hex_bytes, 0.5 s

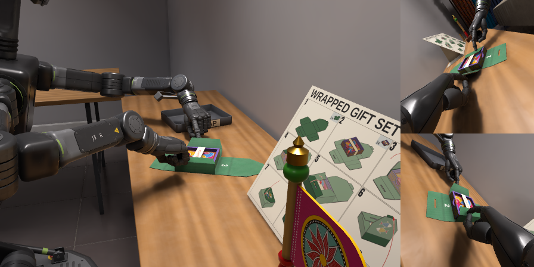R -77 428 846, 17 97 17, 71 -23 67, 0, tips 33 78 95, 28 110 121, 5 40 64, -10 38 59, -22 37 55. L -20 449 1108, 12 96 -26, -38 29 88, 0, tips 33 -78 95, 28 -109 122, 6 -40 64, -10 -38 58, -22 -37 55. Base. Camera 1211, -1 35 94, 100 2 0

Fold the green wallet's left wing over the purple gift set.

800800800800800800FFF8008008008047FD80D80080080080080080080080080089E6FB78C786806806FFF800800800800800800800800800800800800800800800800800800
